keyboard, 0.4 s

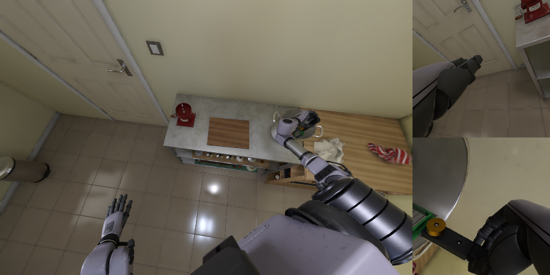R 621 729 374, 94 27 -22, 22 4 97, 19, tips 15 29 124, 22 63 125, 5 63 125, -12 62 121, -31 62 109. L -363 741 -116, 0 100 0, 40 0 -92, 28, tips 55 -104 74, 30 -143 97, 5 -150 106, -20 -144 97, -44 -120 89. Base. Head -32 69. Camera 1005, 0 93 36, 100 0 0

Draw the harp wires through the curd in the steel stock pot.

R> d23 r1 s5 x15
